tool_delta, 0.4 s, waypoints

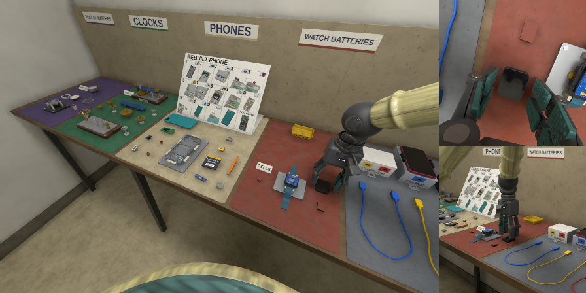R 346 475 370, 0 100 -1, -90 0 44, 56. Base. Camera 514, 0 67 75, 100 0 0

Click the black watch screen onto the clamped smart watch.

R500501519 B500500500
